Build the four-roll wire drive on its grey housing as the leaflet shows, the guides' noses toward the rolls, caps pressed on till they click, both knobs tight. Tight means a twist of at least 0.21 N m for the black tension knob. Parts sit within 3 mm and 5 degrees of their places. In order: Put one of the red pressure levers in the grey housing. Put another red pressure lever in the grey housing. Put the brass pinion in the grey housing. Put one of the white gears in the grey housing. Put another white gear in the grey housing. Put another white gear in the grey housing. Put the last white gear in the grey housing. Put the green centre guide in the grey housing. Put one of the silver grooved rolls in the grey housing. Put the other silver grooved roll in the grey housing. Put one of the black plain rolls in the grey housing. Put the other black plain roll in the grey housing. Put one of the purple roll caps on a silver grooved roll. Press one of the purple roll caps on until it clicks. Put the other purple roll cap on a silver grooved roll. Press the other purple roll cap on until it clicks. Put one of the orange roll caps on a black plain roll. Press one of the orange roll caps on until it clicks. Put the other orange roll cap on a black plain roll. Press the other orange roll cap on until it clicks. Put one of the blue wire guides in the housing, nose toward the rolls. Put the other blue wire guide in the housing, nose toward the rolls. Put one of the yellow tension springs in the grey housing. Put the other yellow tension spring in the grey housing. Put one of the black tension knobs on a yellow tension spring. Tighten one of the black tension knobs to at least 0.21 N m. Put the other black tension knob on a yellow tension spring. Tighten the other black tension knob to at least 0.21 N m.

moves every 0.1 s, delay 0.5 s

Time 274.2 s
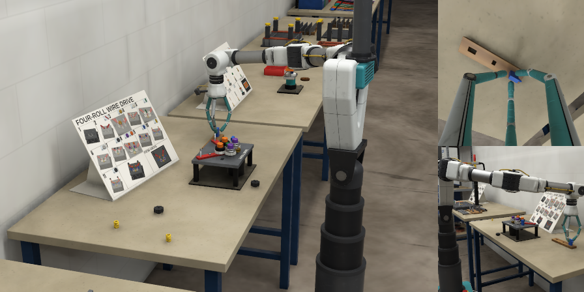C520 R494720889500600500527500596023t500482700i516509699m485509700e574633850

Rt500502499i497498499m504498498
Rt500506497i492495496m509495495
Rt500510495i486492494m514492493
Ri487493495
R501497498t500508497m513493495
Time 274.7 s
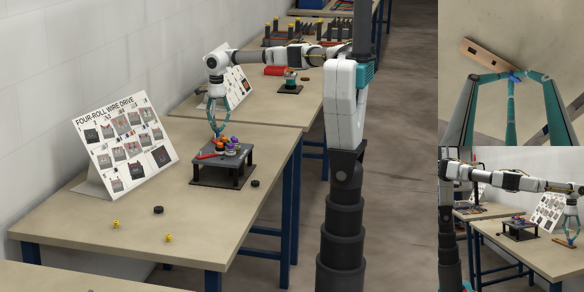C520 R494720889500600500527500596010t500490700i511506699m491505700e574633850

R501491498
R501483497
R501470494
R502460489t500506498i486495495m513494495
R502452479
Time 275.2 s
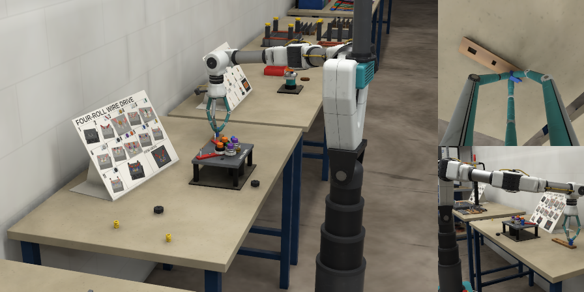C520 R494720889500600500527500596006t500492698i511506699m492504699e574633850

R502450468
R502454455
R503461446m514495495
R504468440e511489504
R504470439e509488503
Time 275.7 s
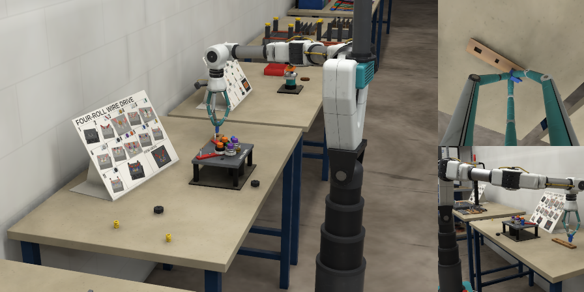C520 R494711888500600500527500596005t500493698i511505699m492504699e576629852

R504472438i485496495m514495495
R504472438
R503473438
R503473438
R503473438499501500500t500505499m515496494
